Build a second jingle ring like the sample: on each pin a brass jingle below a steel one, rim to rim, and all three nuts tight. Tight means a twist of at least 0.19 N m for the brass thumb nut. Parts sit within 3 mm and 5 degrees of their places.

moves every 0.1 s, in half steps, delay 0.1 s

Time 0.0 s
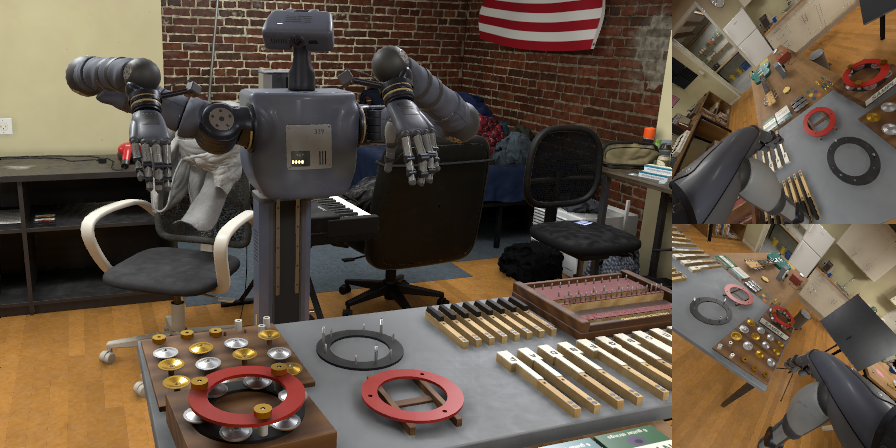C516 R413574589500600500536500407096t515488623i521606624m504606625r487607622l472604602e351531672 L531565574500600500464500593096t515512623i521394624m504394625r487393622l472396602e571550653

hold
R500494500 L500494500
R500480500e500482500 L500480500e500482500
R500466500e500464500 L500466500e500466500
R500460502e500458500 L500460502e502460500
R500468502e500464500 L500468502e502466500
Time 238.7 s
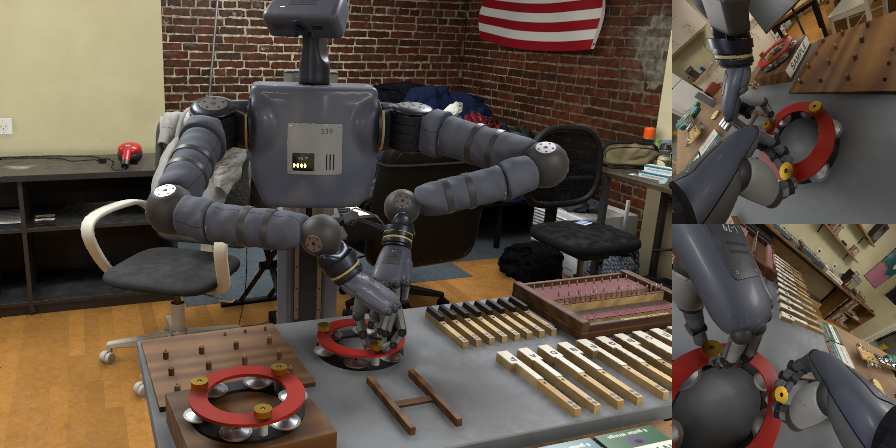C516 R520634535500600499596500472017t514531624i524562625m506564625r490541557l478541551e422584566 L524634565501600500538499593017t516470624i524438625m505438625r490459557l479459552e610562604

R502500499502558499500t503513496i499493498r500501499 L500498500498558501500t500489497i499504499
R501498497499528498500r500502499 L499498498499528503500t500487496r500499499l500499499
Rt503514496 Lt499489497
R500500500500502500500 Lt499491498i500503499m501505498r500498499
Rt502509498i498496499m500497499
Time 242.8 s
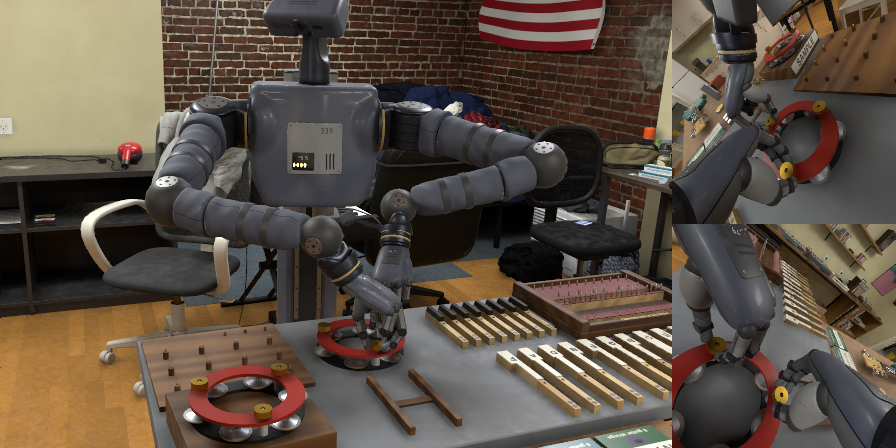C516 R520634534499600500599501486016t514531624i524562625m506562624r490540557l479541552e423579564 L524634565501600501524499597016t516469625i523437625m506438625r491459558l479460553e607563601

R500500500499558498500i498493498r500502499 L499498498501558502500t499486495i499506498m500506498
R500500500499528498500 L499498498499528503500t499485495r500499499l500499499
R500500500500508500500 Lt499487496i499505499m500505498r500498499l500499499
L499498498500500500500t499488497m500504498
Lt499487496m500505498
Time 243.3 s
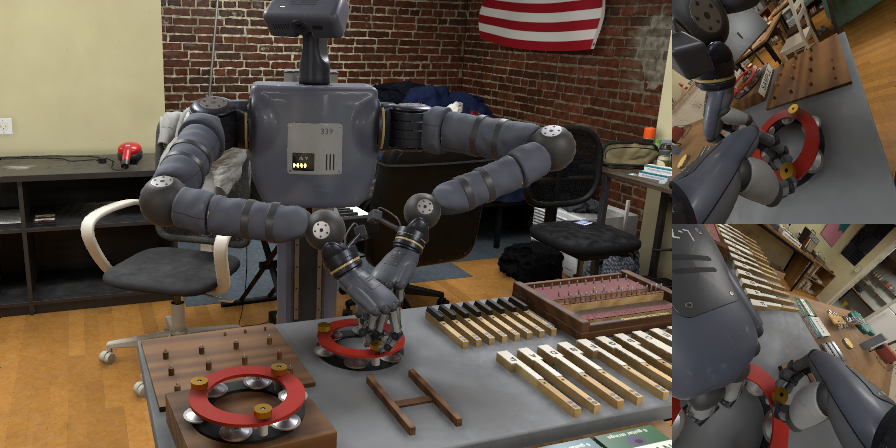C516 R520634535501600500585499448016t514531624i523563625m505562624r490543556l478541551e421579564 L524634564500600500561500579016t515469624i523437625m506438625r490458556l478458551e612556606

Lt499485496i499506498
R500500500500498500500t502507498i500496499m500498499 L500498500500496500500t500492498i500503499m500503499
R500500500500492500500t500499500i500499500m500499500 L500500500500490500500t500499500i500499500m500499500
R500500500501476502500t500498500i500502500m500502500 L500500500500476500500t500502500i500498500m500498500
R500500500501452502500t500498500i499503500m500503500 L500500500500452500500t500503500i500497500m500497500
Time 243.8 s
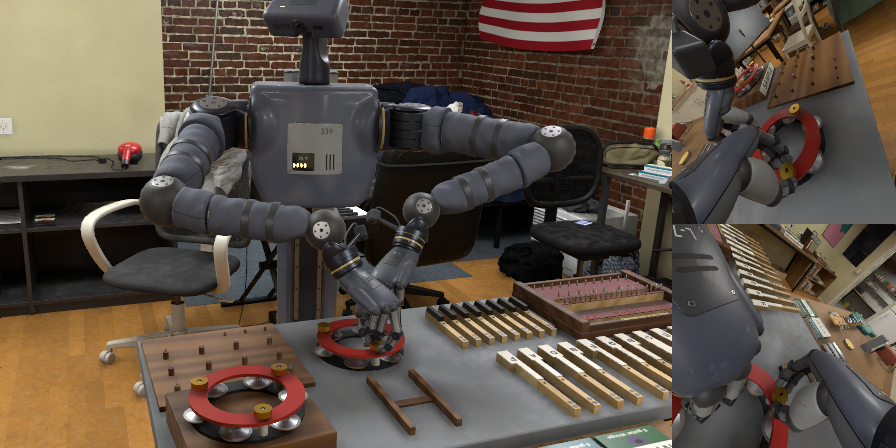C516 R520634534501600500587499450018t514530624i524563626m505562624r490543556l478541551e421579564 L524634564500600500558500581018t515470625i523436625m506438625r490457556l478458551e611556605

R500500500500436500500t500497500i500504500m500504500 L500500500500436500500t500503500i500496500m500496500e476536473
R500500500500432500500i500503500 L498500501500432500500t500503500i500498500
R500500500500432500500i500503500r500499501l500499501 L498500501500432500500m500497500r500501502l500501501
R500500500502432499500t501499500m500501500r500497503l501498503 L500500500499432498500r500500503l500500503e449532452
R500500500502430499500i500501500m501501501r500498506l500498505 L500500500499430498500r500501504l500501504
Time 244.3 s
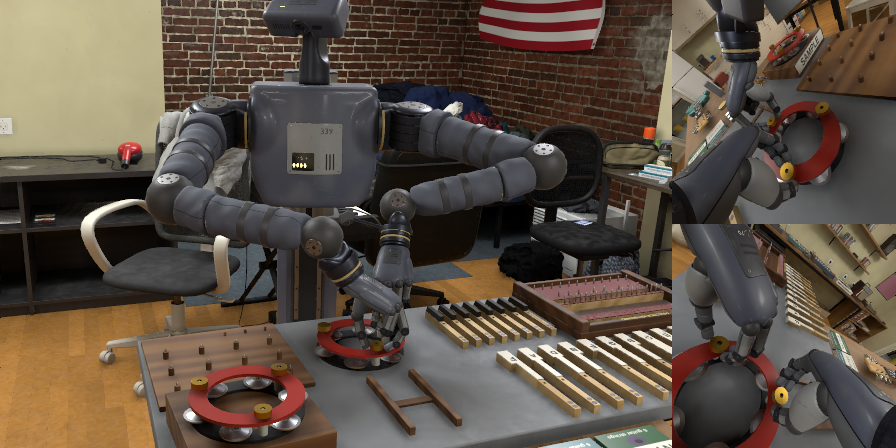C516 R520634534500600500600500510026t514526624i523568626m505566625r490542556l478541551e428579564 L524634564499600500501500600027t515474625i523432625m506432625r490458557l478459551e602567596

R500500500500430500500m501502501 L500502500499430498500i500499500r500502507l501503504
R500500500500432500500r500500503l500500502 L499502503502432499500l501502505e442534461
R500498500500432500500r500500502l501500502 L499500503502432499500r500500503l500500503
R500498500500446500500r500500502e564478501 L499500503501446497500r500500502l500500503e454516474
R501500502498474501500r500500502 Lr500500502
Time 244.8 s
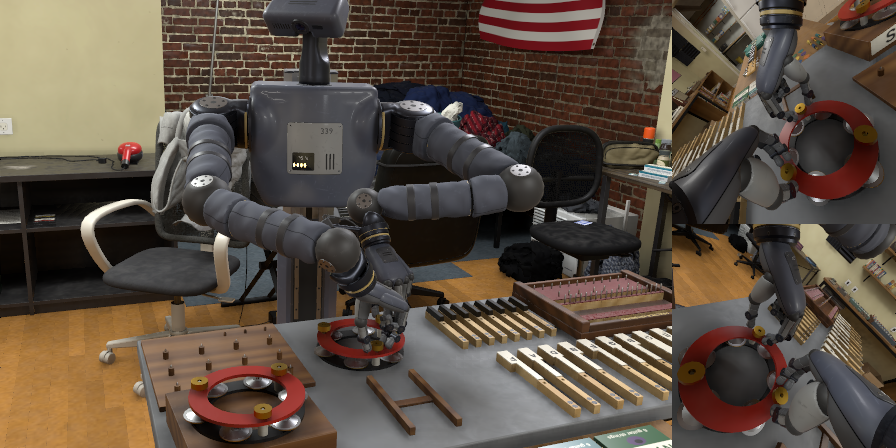C516 R521634535500600501574499567028t515526624i523569626m506568625r490540563l479539557e446577564 L524634564499600500441499581028t515475625i523432625m506432625r490459564l478460558e588575586

R500500500498494501500r500500502l500500502 L500500500499494498500
R498498501r500500502
Rr500500502l500500502
hold
Rt500504500i501494500m500495500 Lt500494500i500504500m500505500
